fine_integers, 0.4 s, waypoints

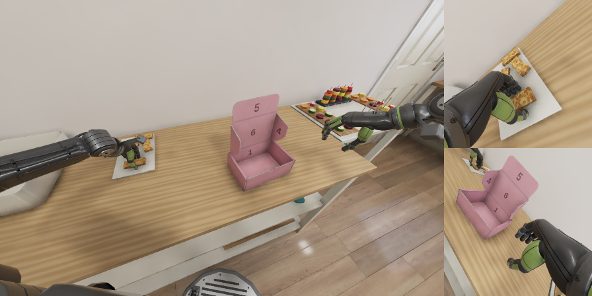R 528 -313 174, 11 17 -98, 55 81 21, 51, tips 15 14 124, 21 80 125, 4 80 125, -13 80 122, -28 83 109. L 472 434 23, 0 0 -100, -90 -44 0, 47, tips 15 -16 124, 21 -78 126, 4 -77 125, -13 -77 122, -27 -80 109. Base. Head 8 43. Camera 104 11 497, 72 10 -68, 14 -99 0
52766,-31266,17434,8960,29336,3096,5128,1506,1375,12448,2112,8005,12534,394,8002,12534,-1269,8049,12176,-2767,8269,10913,47242,43389,2271,-26608,16661,-24,4687,1466,-1594,12448,2127,-7831,12570,389,-7732,12543,-1270,-7741,12180,-2729,-7964,10918,0,0,0,1382,7505

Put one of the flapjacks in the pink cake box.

52774,-31299,17416,8960,29338,3092,5176,1519,1352,12447,2108,8075,12533,398,8007,12530,-1266,8067,12178,-2753,8251,10905,47228,43376,2170,-26633,16670,-4,3279,1468,-2252,12449,2127,-6980,12573,391,-6924,12541,-1269,-6943,12179,-2728,-7178,10915,6,6,0,1367,7503
